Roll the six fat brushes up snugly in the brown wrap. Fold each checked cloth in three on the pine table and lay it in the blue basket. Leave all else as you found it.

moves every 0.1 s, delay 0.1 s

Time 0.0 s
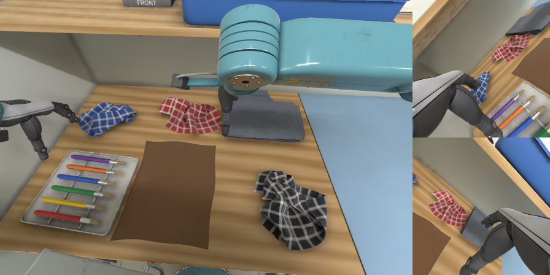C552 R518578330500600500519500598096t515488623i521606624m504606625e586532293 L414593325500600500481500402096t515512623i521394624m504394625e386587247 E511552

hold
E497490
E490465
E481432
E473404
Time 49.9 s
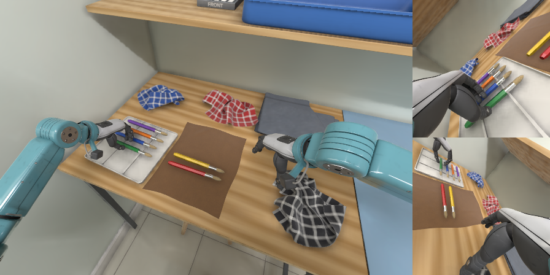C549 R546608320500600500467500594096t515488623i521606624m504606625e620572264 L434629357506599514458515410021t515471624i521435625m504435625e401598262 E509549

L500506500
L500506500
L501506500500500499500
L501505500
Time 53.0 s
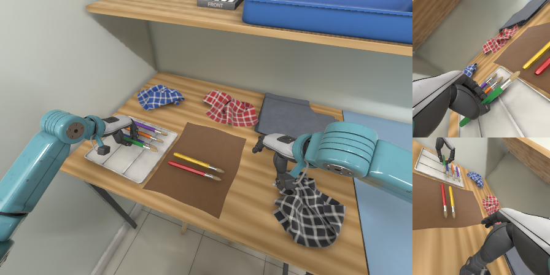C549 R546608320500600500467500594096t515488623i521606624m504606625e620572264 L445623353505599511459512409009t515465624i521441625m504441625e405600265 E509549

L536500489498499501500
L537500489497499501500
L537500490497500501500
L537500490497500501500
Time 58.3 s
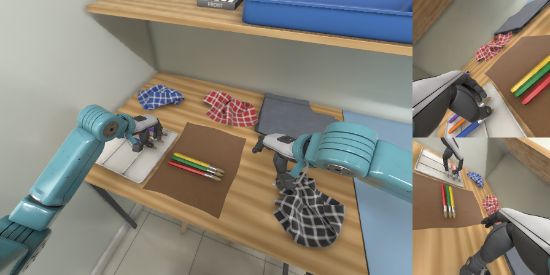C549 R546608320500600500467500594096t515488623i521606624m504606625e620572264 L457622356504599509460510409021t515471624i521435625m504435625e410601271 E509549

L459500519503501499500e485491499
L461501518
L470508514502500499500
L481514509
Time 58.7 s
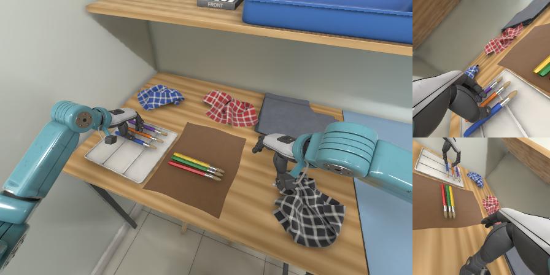C549 R546608320500600500467500594096t515488623i521606624m504606625e620572264 L440623364506599512459514410021t515471624i521435625m504435625e404597271 E509549

L491517504501500500500
L497514501
L500509500
hold
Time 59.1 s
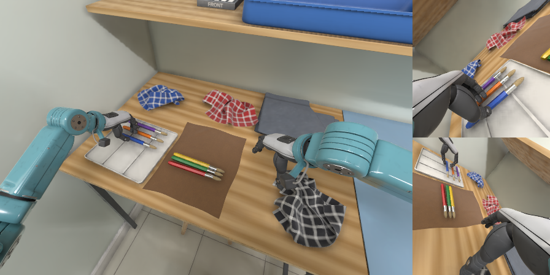C549 R546608320500600500467500594096t515488623i521606624m504606625e620572264 L436629366507599514459515410021t515471624i521435625m504435625e405598270 E509549

hold
hold
L501501500
L501504500
L500506500
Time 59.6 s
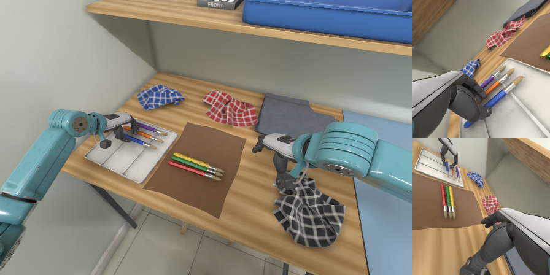C549 R546608320500600500467500594096t515488623i521606624m504606625e620572264 L437630366506599514459515410021t515471624i521435625m504435625e405598270 E509549

L500506500
L500506500
L500506500
L500505500500501500500
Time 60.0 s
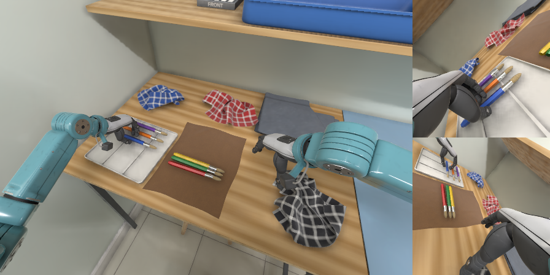C549 R546608320500600500467500594096t515488623i521606624m504606625e620572264 L436633366506599514459515410021t515471624i521435625m504435625e405598269 E509549

hold
hold
L500500500t500499501i500502500m500502500
Lt500496501i500505500m500505500
Li500505500m500505500
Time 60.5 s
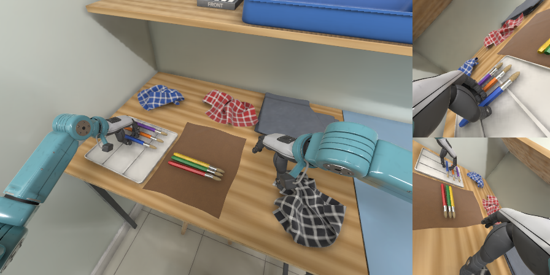C549 R546608320500600500467500594096t515488623i521606624m504606625e620572264 L437633366507599514458515411019t515471625i521437626m504437626e405599269 E509549

Lt501494500i500506500m500505500
Lt500494500i500506500m500506500
Lt500496499i500502499m500501499
Lt501489496i499506497m500502498
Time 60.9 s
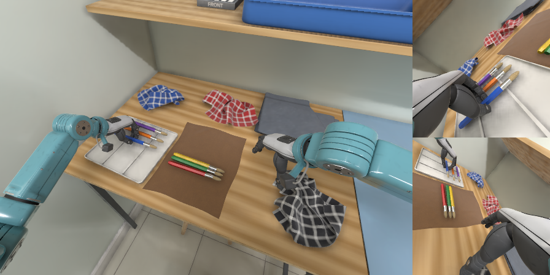C549 R546608320500600500467500594096t515488623i521606624m504606625e620572264 L437633366507599514458515411011t515467625i521441626m504441626e405598269 E509549

Lt502482493i499510496m500504497
Lt502480492i499512495m500506497
Li500513495m500507497
Lt502483494
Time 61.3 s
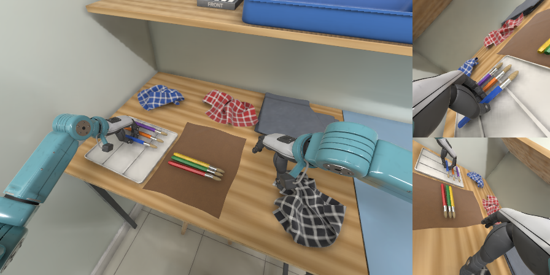C549 R546608320500600500467500594096t515488623i521606624m504606625e620572264 L437633366507599514458515411008t515464624i521441625m504441625e405598269 E509549

Lm501507497
hold
hold
L500496500
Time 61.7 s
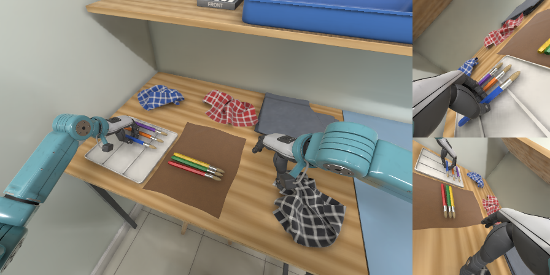C549 R546608320500600500467500594096t515488623i521606624m504606625e620572264 L437633366507599514458515411008t515464624i522442625m504441625e405599269 E509549

L500490500
L502484499
L505480498
L512481495499499501500
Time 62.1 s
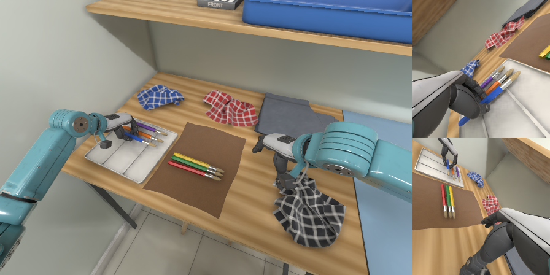C549 R546608320500600500467500594096t515488623i521606624m504606625e620572264 L438627365507599514458515411008t515464624i522442625m504441625e404597270 E509549

L520485492498499501500
L529492488497499501500
L533497486497499501500
L536499485497500501500
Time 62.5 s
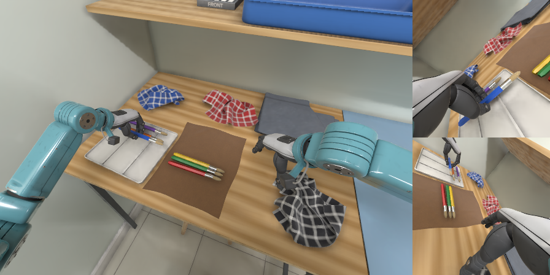C549 R546608320500600500467500594096t515488623i521606624m504606625e620572264 L450623360504599510459511409008t515464624i522442625m504441625e408599271 E509549

L536500485498500501500
L536500485498499501500
L536500485497499501500
L536499486497499501500
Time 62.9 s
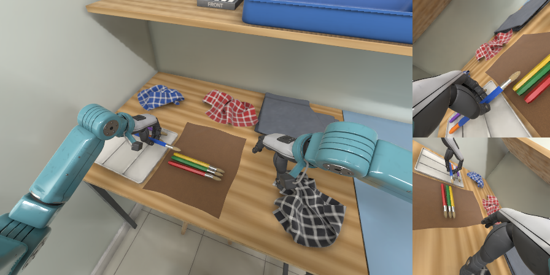C549 R546608320500600500467500594096t515488623i521606624m504606625e620572264 L466623353502600506460506409008t515464624i522442625m504441625e415603273 E509549

L536499486497499501500
L535500485497499501500
L535500485497500501500
L535502485497500501500
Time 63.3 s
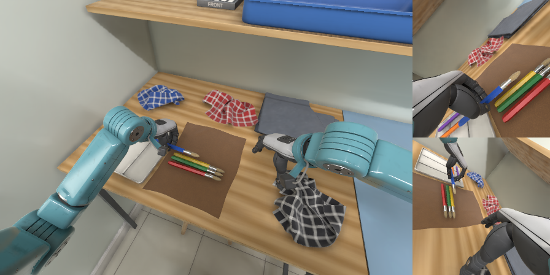C549 R546608320500600500467500594096t515488623i521606624m504606625e620572264 L479623347501600502461503408008t515464624i522442625m504441625e425605275 E509549

L534504486498499501500
L531507488
L526510490499500500500
L519511492
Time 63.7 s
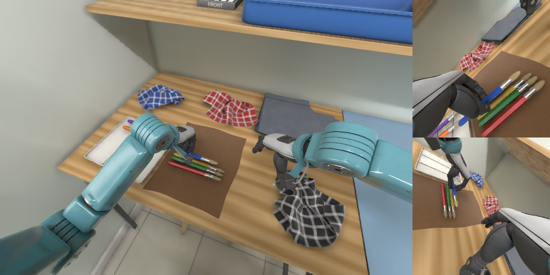C549 R546608320500600500467500594096t515488623i521606624m504606625e619572264 L493626341500600500462500408008t515464624i522442625m504441625e434608275 E509549

L513509495
L507505497
hold
hold
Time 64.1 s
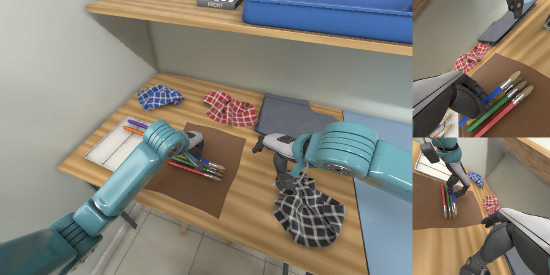C549 R546608320500600500467500594096t515488623i521606624m504606625e620572264 L496628340500600500461500408008t515464624i522442625m504441625e436608274 E509549

hold
L500502500
L500505500
L499506500
L499506501
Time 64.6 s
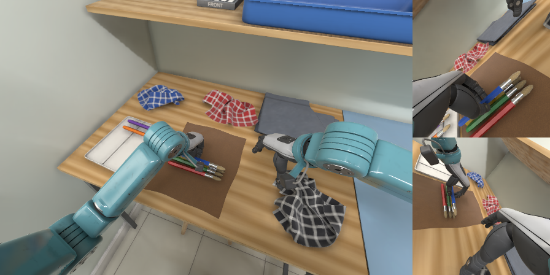C549 R546608320500600500467500594096t515488623i521606624m504606625e620572264 L496630340500600500461500408008t515464624i522442625m504441625e436609273 E509549

L500505501
L500503500
hold
hold
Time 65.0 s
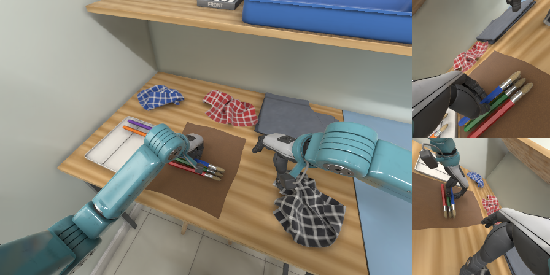C549 R546608320500600500467500594096t515488623i521606624m504606625e620572264 L496631340500600500461500408008t515464624i522442625m504441625e436609273 E509549

hold
Lt501491498i499507498m500504499
Lt500501500i500501500m500501500
Li500499500m500499500
Lt500501500i500498500m500498500
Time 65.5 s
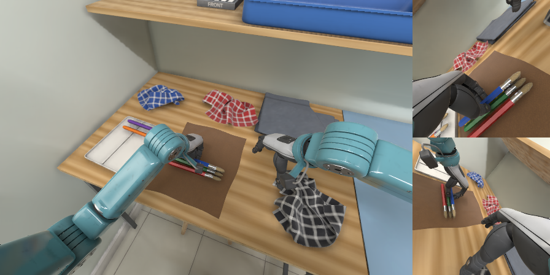C549 R546608320500600500467500594096t515488623i521606624m504606625e620572264 L496631340500600500461500408012t515467624i522441625m504440625e436609273 E509549

Lt500501500i500497500m500497500
Lt500502500i500497500m500497500
Lt500503500i500496500m500496500
Lt500503500
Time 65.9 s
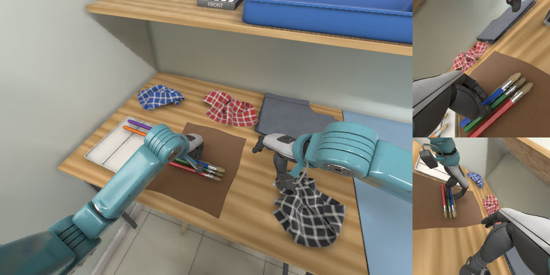C549 R546608320500600500467500594096t515488623i521606624m504606625e620572264 L496631340500600500461500408017t515469624i522437625m504437625e436609273 E509549

hold
Lt500502500i499499500
hold
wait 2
L500494500
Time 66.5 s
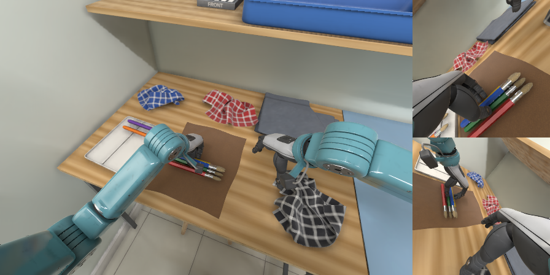C549 R546608320500600500467500594096t515488623i521606624m504606625e620572264 L496631340500600500461500408021t515471624i521435625m504435626e436609273 E509549

L499488500
L496482503
L490481506501500500500
L479486513502500500500
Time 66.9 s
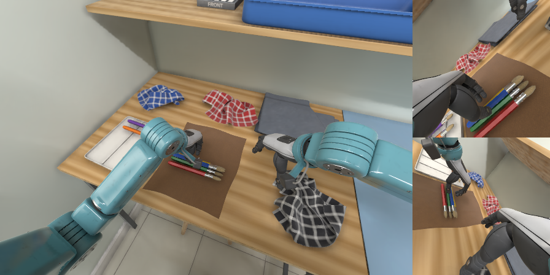C549 R546608320500600500467500594096t515488623i521606624m504606625e619572264 L493624342500600501461501408022t515471624i521435625m504435626e435608275 E509549

L468493519502501499500
L462498522502501499500
L461499522503501499500
L462499523503501499500
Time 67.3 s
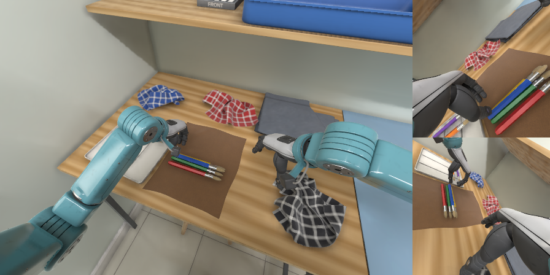C549 R546608320500600500467500594096t515488623i521606624m504606625e620572264 L477623352502600505460505408022t515471624i521435625m504435626e425605276 E509549

L462500523503501498500
L461500523503500498500
L461500522503500499500
L462499523503501499500
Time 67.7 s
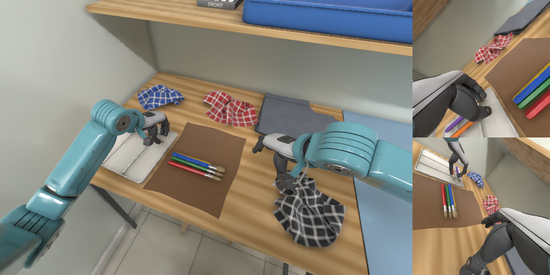C549 R546608320500600500467500594096t515488623i521606624m504606625e620572264 L462622360504600508460509409022t515471624i521435625m504435626e416601276 E509549

L462499523503501499500
L462500523503501499500
L463501521503501499500
L472507516
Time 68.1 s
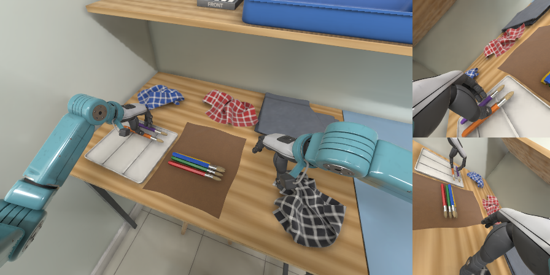C549 R546608320500600500467500594096t515488623i521606624m504606625e620572264 L446622370506599512458514410022t515471624i521435625m504435626e410596278 E509549

L482514510502500500500
L492517505
L497515501
L500509500
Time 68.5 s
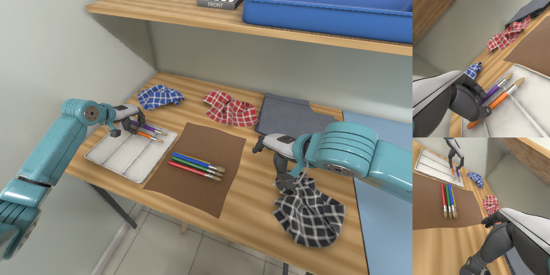C549 R546608320500600500467500594096t515488623i521606624m504606625e620572264 L441628373506599514458515410022t515471624i521435625m504435626e409596277 E509549

hold
hold
hold
L501501500
L501504500
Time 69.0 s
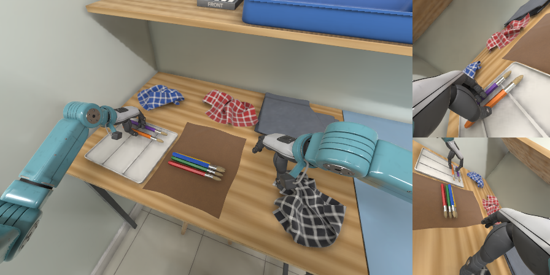C549 R546608320500600500467500594096t515488623i521606624m504606625e620572264 L442630373506599514458515410022t515471624i521435625m504435626e410597277 E509549

L500506500
L500506500
L500506500
L500506500
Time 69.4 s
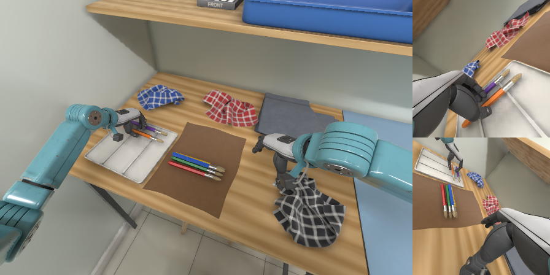C549 R546608320500600500467500594096t515488623i521606624m504606625e620572264 L442632373506599514458515410022t515471624i521435625m504435626e410597277 E509549

L500505500
hold
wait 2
Lt500495500i500505500m500505500
Lt500494500
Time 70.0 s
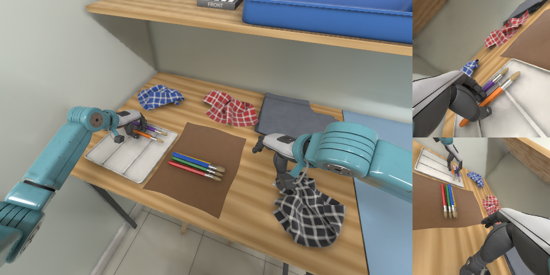C549 R546608320500600500467500594096t515488623i521606624m504606625e620572264 L442633373506599514458515410020t515471624i521436626m504436626e410597277 E509549

Li500505500m500506500
Lt500495500i500506500m500506500
Lt501497499i500502499m500501499
Lt501489497i500506498m500503498
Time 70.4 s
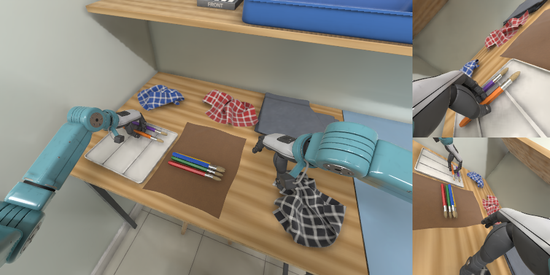C549 R546608320500600500467500594096t515488623i521606624m504606625e620572264 L442633373506599514458515410011t515467625i521441626m504441626e410597277 E509549

Lt502483494i499510496m500504497
Lt502481493i499512495m500506497
Lt502481493i499513495m500507497
hold
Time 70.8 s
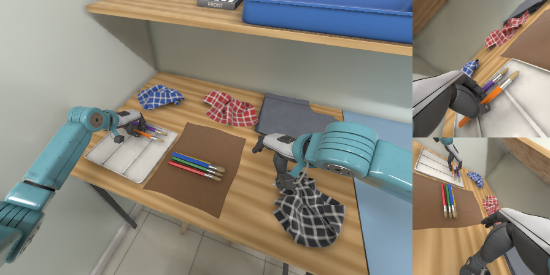C549 R546608320500600500467500594096t515488623i521606624m504606625e620572264 L442633373506599514458515410008t515464624i521441625m504441625e410597277 E509549

hold
L500495500
L500489500
L502482498
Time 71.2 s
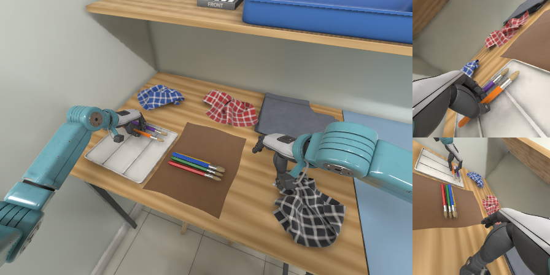C549 R546608320500600500467500594096t515488623i521606624m504606625e620572264 L442630373506599514458515410008t515464624i521441625m504441625e410597277 E509549

L505479496
L512481491501500499500
L519487485501499499500e504508492
L525494480502499499500
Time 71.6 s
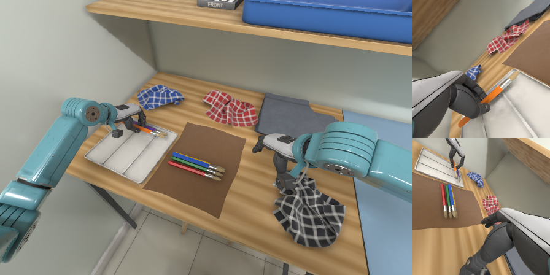C549 R546608320500600500467500594096t515488623i521606624m504606625e620572264 L448623368507599515459517410008t515464624i521441625m504441625e410598276 E509549

L529497478503499498500
L530499476502499498500
L531500476502499499500
L531500476502499499500
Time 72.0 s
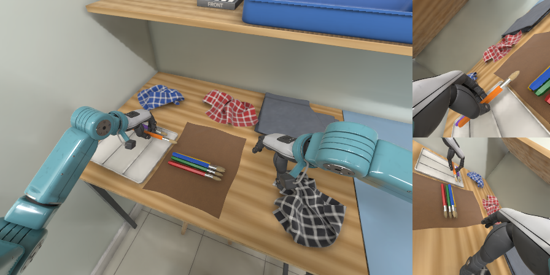C549 R546608320500600500467500594096t515488623i521606624m504606625e620572264 L461623358508598519461521410008t515464624i521441625m504441625e413604269 E509549

L531500476502499499500
L530500476503499498500
L530500476
L530499476502500499500
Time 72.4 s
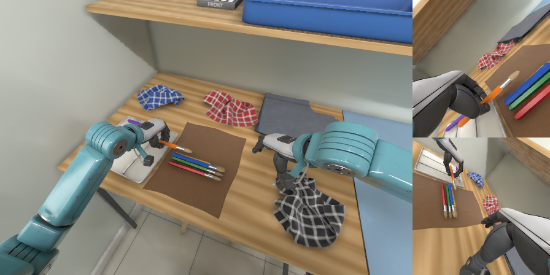C549 R546608320500600500467500594096t515488623i521606624m504606625e620572264 L474622348510597523462525411008t515464624i521441625m504441625e420609262 E509549

L531500477503499499500
L531501478
L530503479502499499500
L527506482
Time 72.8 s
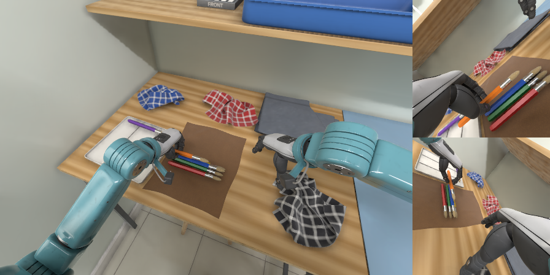C549 R546608320500600500467500594096t515488623i521606624m504606625e620572264 L485623340511596526464528411008t515464624i521441625m504441625e428613256 E509549

L524509486501500499500
L518509491
L512507495
L506504498
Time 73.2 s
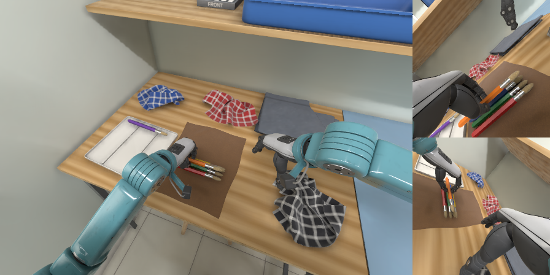C549 R546608320500600500467500594096t515488623i521606624m504606625e620572264 L493626336512596527464529411008t515464624i521441625m504441625e434615252 E509549

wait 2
L500500500
L500501500
L500503500
L500505500
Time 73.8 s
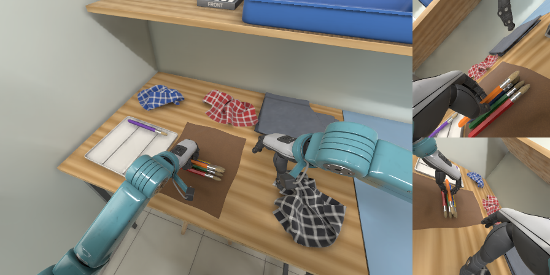C549 R546608320500600500467500594096t515488623i521606624m504606625e620572264 L494627336512596527464529411008t515464624i521441625m504441625e434615251 E509549

L499505500
L499505500500500501500
L500506500
hold
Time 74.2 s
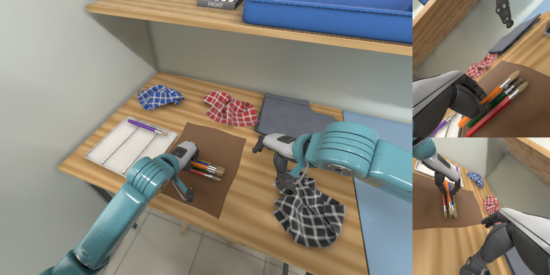C549 R546608320500600500467500594096t515488623i521606624m504606625e620572264 L494630335511596527464529411008t515464624i521441625m504441625e434615250 E509549

hold
hold
Lt500491497i500507498m500503499
Lt500499500i500501500m500501500
Lt500501500i500499500m500499500
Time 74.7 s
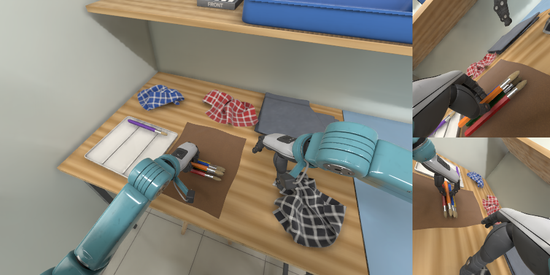C549 R546608320500600500467500594096t515488623i521606624m504606625e620572264 L494630335511596527464529411010t515465624i521441625m504441625e434615250 E509549

Lt500501500i500498500m500498500
Lt500501500i500498500m500497500
Lt500502500i500497500m500497500
Lt500504500i500497500m500497500
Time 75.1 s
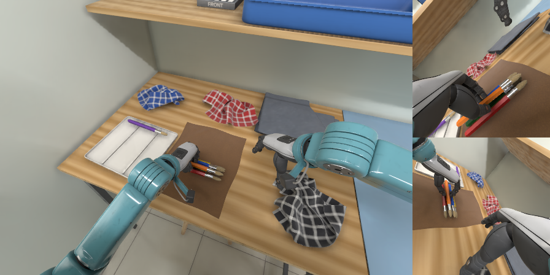C549 R546608320500600500467500594096t515488623i521606624m504606625e620572264 L494630335511596527464529411014t514467624i521438626m504438625e434615250 E509549

hold
Li500498500m500498500
Lt501502500
hold
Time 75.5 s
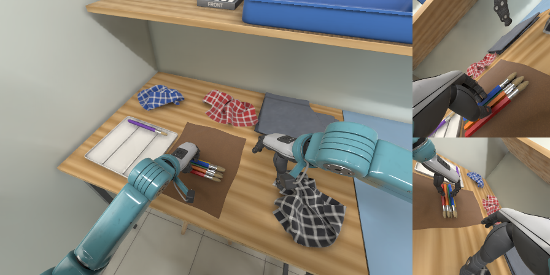C549 R546608320500600500467500594096t515488623i521606624m504606625e620572264 L494630335511596527464529411022t515472624i521435626m504435625e434615250 E509549

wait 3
L500494500
L499488501
L494484506
L487484512499500501500
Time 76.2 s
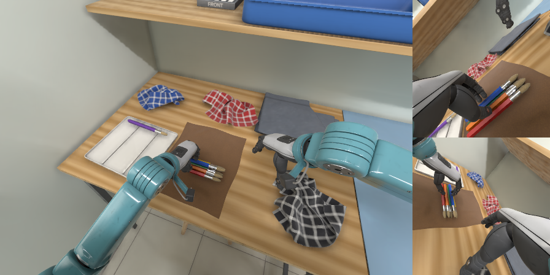C549 R546608320500600500467500594096t515488623i521606624m504606625e620572264 L494626336511596527464529411022t515472624i521435626m504435625e434615253 E509549

L478489521497501501500
L470496529496501502500
L466499533495501502500
L466499533495501502500
